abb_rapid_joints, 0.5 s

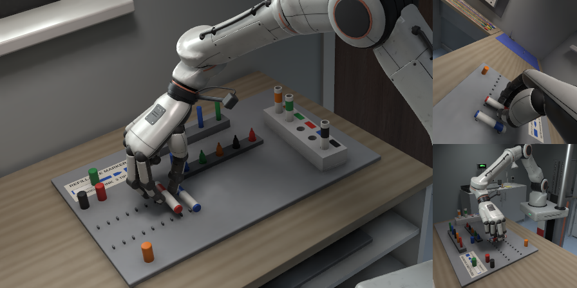R joints -28 38 83 -116 -70 98, 552 417 55, -2 2 -100, -26 97 2, 12, tips 21 48 177, 34 82 178, 9 82 178, -14 57 88, -30 56 79. Torso joints 509. Base. Camera -476 557 858, 80 -20 -56, -30 -95 -9
MoveAbsJ [-27.5,38.3,82.9,-115.8,-69.6,97.9], vmax, fine, tool0;
g_MoveTo 12.4;
Set_thumb [21.2,48.2,176.9];
Set_index [33.5,81.5,178.0];
Set_middle [8.9,82.3,178.2];
Set_ring [-13.7,57.1,88.4];
Set_little [-29.7,56.1,79.4];
Set_torso [509.4];
Set_base [0.0,0.0,0.0];

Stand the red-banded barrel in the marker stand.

MoveAbsJ [-22.5,23.1,100.1,-114.0,-57.4,75.7], vmax, fine, tool0;
g_MoveTo 0.0;
Set_thumb [21.3,54.7,175.0];
Set_index [33.5,79.5,176.9];
Set_middle [9.1,78.7,176.4];
Set_ring [-14.7,58.4,85.2];
Set_little [-29.7,56.8,77.1];
Set_base [-0.1,-0.1,0.0];
